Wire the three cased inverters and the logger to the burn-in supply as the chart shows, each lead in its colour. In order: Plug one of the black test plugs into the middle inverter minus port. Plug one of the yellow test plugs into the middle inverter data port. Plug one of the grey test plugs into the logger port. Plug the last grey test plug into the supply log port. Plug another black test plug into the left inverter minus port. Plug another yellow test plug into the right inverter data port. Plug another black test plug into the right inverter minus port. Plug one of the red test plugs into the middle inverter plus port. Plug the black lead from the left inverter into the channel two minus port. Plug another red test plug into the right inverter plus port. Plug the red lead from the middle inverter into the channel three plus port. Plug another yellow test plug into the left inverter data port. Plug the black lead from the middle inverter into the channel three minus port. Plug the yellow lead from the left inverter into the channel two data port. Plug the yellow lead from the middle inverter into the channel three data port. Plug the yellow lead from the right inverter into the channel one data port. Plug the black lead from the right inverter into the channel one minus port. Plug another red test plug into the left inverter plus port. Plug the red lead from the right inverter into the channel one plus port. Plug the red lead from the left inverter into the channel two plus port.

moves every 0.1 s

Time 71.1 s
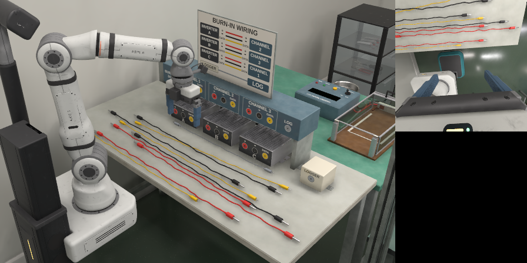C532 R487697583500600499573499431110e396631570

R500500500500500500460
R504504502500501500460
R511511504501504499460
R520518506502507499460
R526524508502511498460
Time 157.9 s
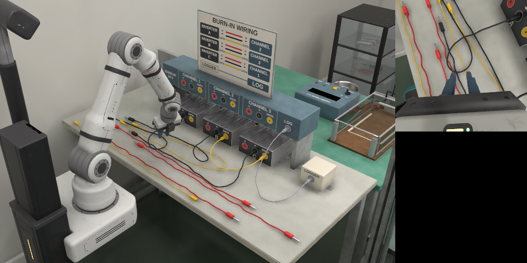C532 R461774679479591537586500551025e439646615

R456504510500484500500
R458506509500486501500
R461509509500490501500
R469510508500495500500
R480511505500498500500
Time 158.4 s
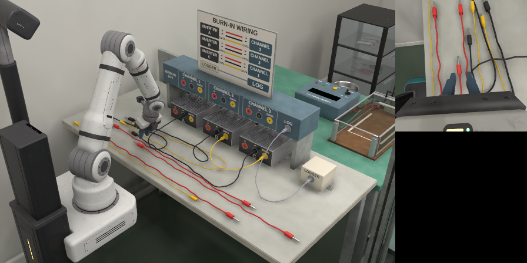C532 R437778685471591530571500571025e432647621

R491509502
R498505500
hold
hold
hold
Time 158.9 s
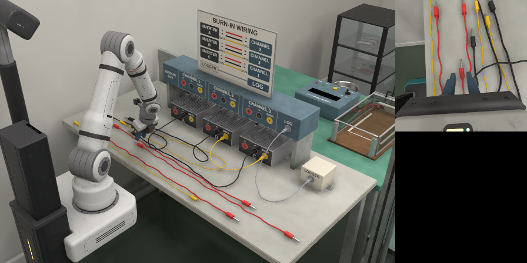C532 R435780685470591530570500571025e432649624

R498505501
R497512502
R497517502
R498518501500499500500
R498516500
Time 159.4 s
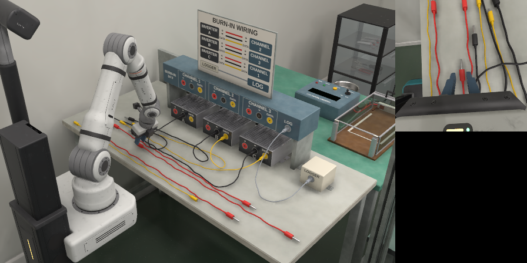C532 R434786686470591530570500571025e433652628

R499512501
R500508500
R500505500
R500504500
R500503500
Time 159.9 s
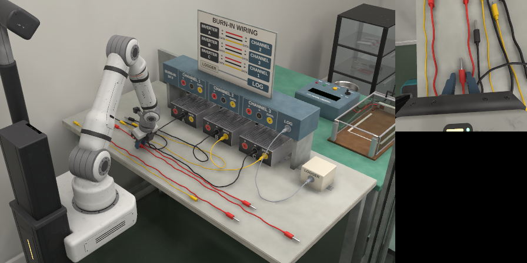C532 R433792686470591529570500572025e434655632

hold
hold
hold
R500500500500500500475
hold
hold
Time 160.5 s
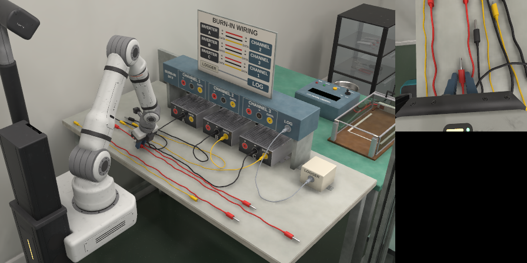C532 R434792687470591530570500572015e435655632

hold
hold
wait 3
R503492500500501500500
R506482501499503499500
R511476501498507498500
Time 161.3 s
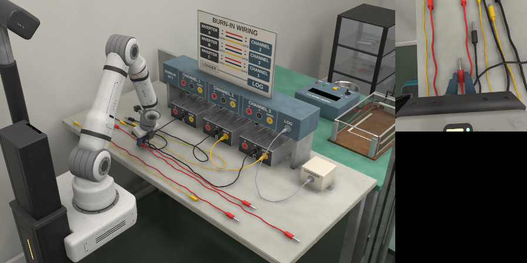C532 R435788687471591530571500570014e434653629

R515475502497512497500
R519479503495516497500
R520483503495517497500
R521486503495518497500
R522487502495518497500
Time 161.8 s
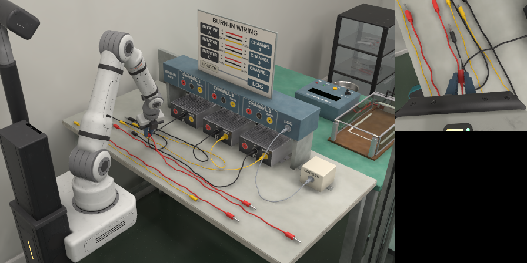C532 R445777688484594529588500547014e431647621

R523490502495518498500
R524492503496519498500
R525494504497519499500
R526495504497519499500
R527497504498519500500
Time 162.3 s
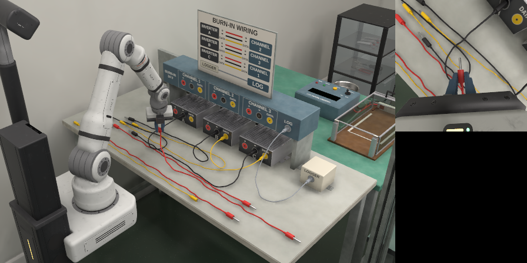C532 R457773689495597526598500518014e432647620

R526499503499519500500
R526500503501518500500
R526500504502518499500
R526499504502519499500
R526500504503519499500
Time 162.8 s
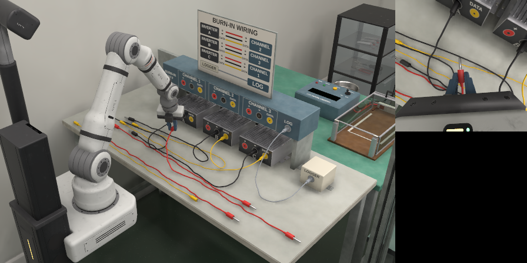C532 R473773692506596526598500479014e437649621

R526500504504518499500
R526500504505518498500
R525500505505518497500
R526501505505517497500
R526502505505517497500
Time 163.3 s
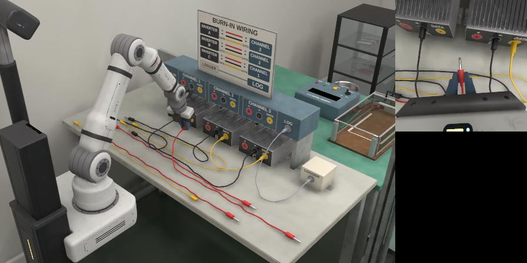C532 R485773694517594530587500450014e441651623

R526504506505517496500
R525511509504514496500
R524519512503510497500
R517521510
R508517505
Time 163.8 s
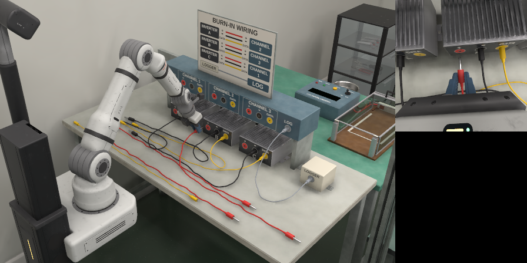C532 R500781699530590531572500430014e447659629

R502509501
hold
R500500500500501500500
hold
hold
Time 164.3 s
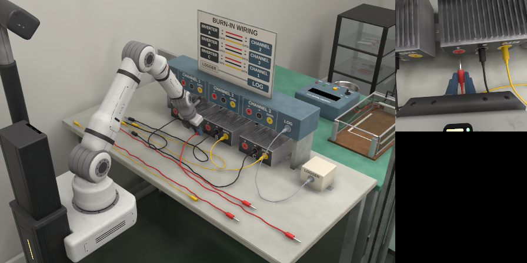C532 R500783700531590531571500430014e448661631

R503499503
R506498505
R506499506
R505500505
R505500506
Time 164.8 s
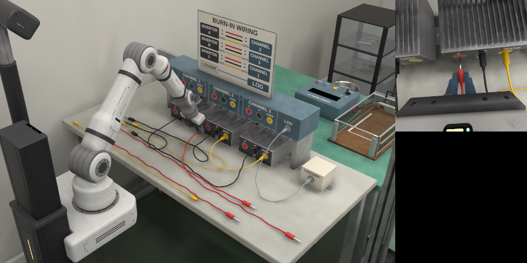C532 R502783702530590531571500430014e449662632

R507499506
R507499507
R507499507
R507499507
R509499509
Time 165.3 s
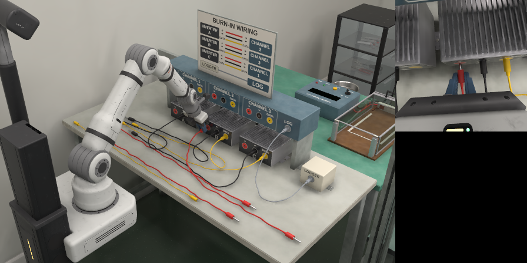C532 R505783705530590530571500430014e450665634

R508499509
R509499510
R511499511
R510499510
R506499506
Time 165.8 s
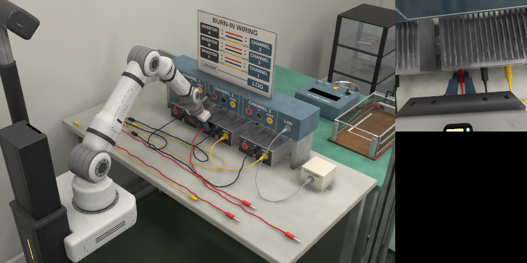C532 R508783708530591530571500430014e452667635

hold
hold
R502499502
R500499499
R499499499
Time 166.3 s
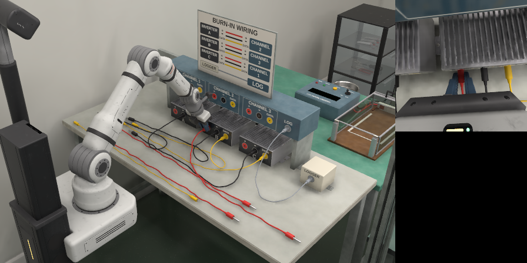C532 R508783708530590531571500430014e452666635

hold
hold
R499498499500500500511
hold
hold
hold
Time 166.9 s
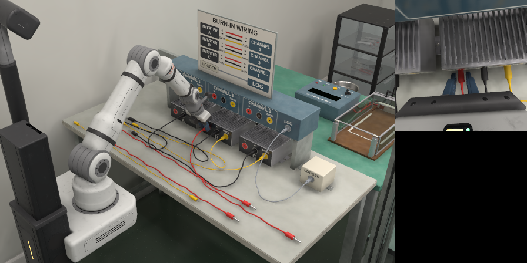C532 R508783708530590531571500430025e451666634

hold
R500501500
R498496499
R495488497
R487480496500498500500
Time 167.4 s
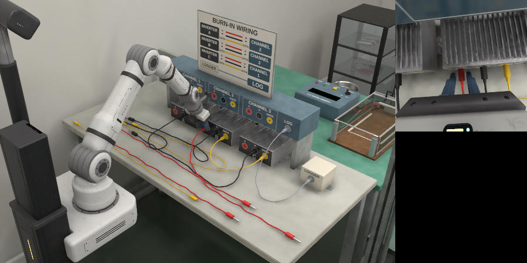C532 R507780707530590531571500430025e450664633

R476475498500496500500
R467477504500492500500
R462485510500487500500
R461494514500484500500
R462499516500483500500
